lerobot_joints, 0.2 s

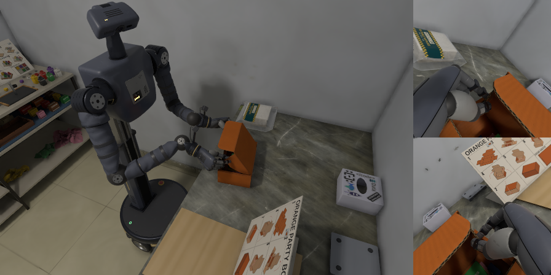R joints 17 16 -48 107 -34 -61 135, 578 -29 1048, 71 59 -39, 64 -76 1, 0, tips 21 39 125, 16 55 125, 7 45 63, -10 43 56, -22 41 51. L joints 0 12 -32 116 -51 -71 136, 536 167 1046, 89 -23 -40, -25 -97 -1, 0, tips 16 -39 125, 21 -58 128, 6 -45 62, -10 -43 56, -22 -41 51. Torso joints 846. Base. Camera 858 -744 1875, -35 66 -67, 90 44 -3
{"right_j1.pos": 17.0, "right_j2.pos": 16.1, "right_j3.pos": -47.5, "right_j4.pos": 106.9, "right_j5.pos": -34.3, "right_j6.pos": -60.7, "right_j7.pos": 134.7, "right_grip.pos": 0, "right_thumb_x.pos": 20.6, "right_thumb_y.pos": 38.6, "right_thumb_z.pos": 124.5, "right_index_x.pos": 16.2, "right_index_y.pos": 54.5, "right_index_z.pos": 125.5, "right_middle_x.pos": 6.7, "right_middle_y.pos": 45.1, "right_middle_z.pos": 62.5, "right_ring_x.pos": -10.4, "right_ring_y.pos": 43.3, "right_ring_z.pos": 55.6, "right_little_x.pos": -21.9, "right_little_y.pos": 41.4, "right_little_z.pos": 51.2, "left_j1.pos": 0.3, "left_j2.pos": 12.1, "left_j3.pos": -31.9, "left_j4.pos": 116.2, "left_j5.pos": -50.7, "left_j6.pos": -70.9, "left_j7.pos": 135.7, "left_grip.pos": 0, "left_thumb_x.pos": 16.3, "left_thumb_y.pos": -39.2, "left_thumb_z.pos": 124.8, "left_index_x.pos": 20.6, "left_index_y.pos": -58.0, "left_index_z.pos": 127.6, "left_middle_x.pos": 6.2, "left_middle_y.pos": -44.6, "left_middle_z.pos": 62.4, "left_ring_x.pos": -10.2, "left_ring_y.pos": -43.2, "left_ring_z.pos": 55.9, "left_little_x.pos": -21.7, "left_little_y.pos": -41.5, "left_little_z.pos": 50.9, "t1.pos": 846.3, "forward.pos": 0.0, "left.pos": 0.0, "turn_left.pos": 0.0}

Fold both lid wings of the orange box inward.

{"right_j1.pos": 15.4, "right_j2.pos": 16.7, "right_j3.pos": -48.5, "right_j4.pos": 105.6, "right_j5.pos": -36.2, "right_j6.pos": -59.7, "right_j7.pos": 137.4, "right_grip.pos": 0, "right_thumb_x.pos": 22.3, "right_thumb_y.pos": 55.1, "right_thumb_z.pos": 118.2, "right_index_x.pos": 19.0, "right_index_y.pos": 37.9, "right_index_z.pos": 118.8, "right_middle_x.pos": 6.7, "right_middle_y.pos": 45.1, "right_middle_z.pos": 62.4, "right_ring_x.pos": -10.7, "right_ring_y.pos": 43.7, "right_ring_z.pos": 55.3, "right_little_x.pos": -21.4, "right_little_y.pos": 41.4, "right_little_z.pos": 51.2, "left_j1.pos": -1.4, "left_j2.pos": 11.9, "left_j3.pos": -32.7, "left_j4.pos": 114.5, "left_j5.pos": -52.7, "left_j6.pos": -69.8, "left_j7.pos": 138.1, "left_grip.pos": 0, "left_thumb_x.pos": 16.3, "left_thumb_y.pos": -56.2, "left_thumb_z.pos": 118.8, "left_index_x.pos": 19.3, "left_index_y.pos": -33.3, "left_index_z.pos": 117.4, "left_middle_x.pos": 6.1, "left_middle_y.pos": -44.7, "left_middle_z.pos": 62.3, "left_ring_x.pos": -10.3, "left_ring_y.pos": -43.5, "left_ring_z.pos": 55.7, "left_little_x.pos": -21.3, "left_little_y.pos": -41.5, "left_little_z.pos": 50.9, "t1.pos": 845.6, "forward.pos": 0.0, "left.pos": 0.0, "turn_left.pos": 0.0}
